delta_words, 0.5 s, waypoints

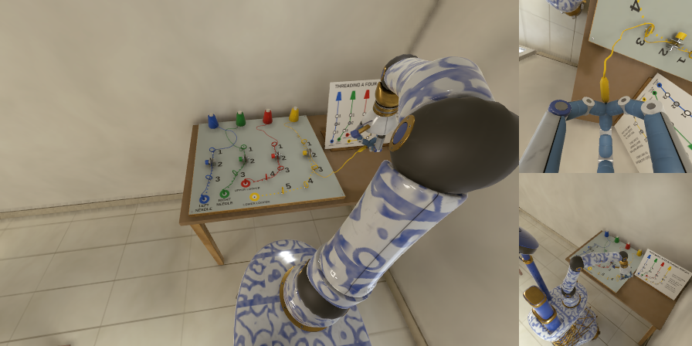R 369 434 466, 20 97 11, 2 -12 99, 0, tips 0 -7 133, 7 5 133, -6 4 132. Base. Head -6 51. Camera 1427, 0 78 62, 100 0 0

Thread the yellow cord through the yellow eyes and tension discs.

R right 22 down 42 near 1 tipaway 1 cw 1 tipright 2t500502498i496497497m503497497 B500500500 E501500
